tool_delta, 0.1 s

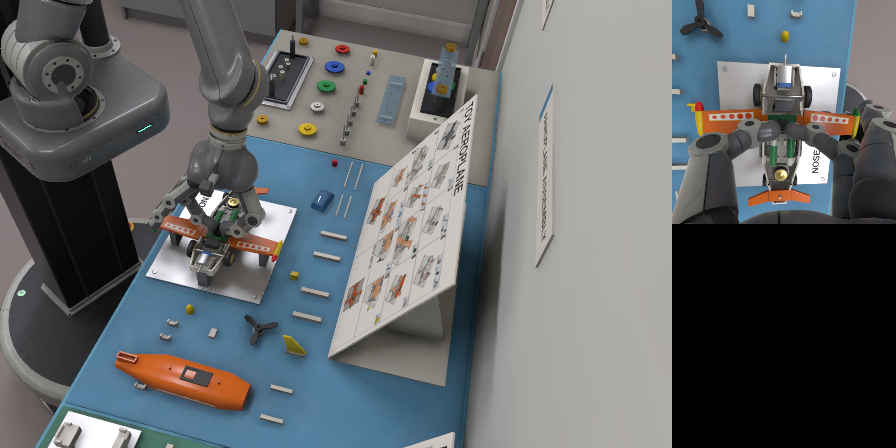R -152 820 707, -13 96 -24, -97 -7 25, 5, tips 0 -17 158, 30 103 172, 0 11 160, -30 103 172. Base. Camera 887, 5 75 66, 100 -7 0

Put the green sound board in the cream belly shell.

R500500501500500500502t500498500i500504497m500502500r500504498 B500500500
